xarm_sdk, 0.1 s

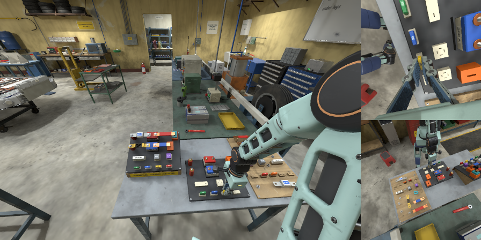R 349 55 42, 0 0 -100, 90 43 0, 8. Base. Camera 1 168 690, 75 30 -59, 37 -93 0
arm.set_servo_cartesian([348.8, 55.4, 42.0, 180.0, 0.2, 115.4])
arm.set_gripper_position(51)
base.move(0.0, 0.0, 0.0)

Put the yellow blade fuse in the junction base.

arm.set_servo_cartesian([348.7, 55.4, 43.8, 179.9, 0.3, 115.4])
arm.set_gripper_position(116)
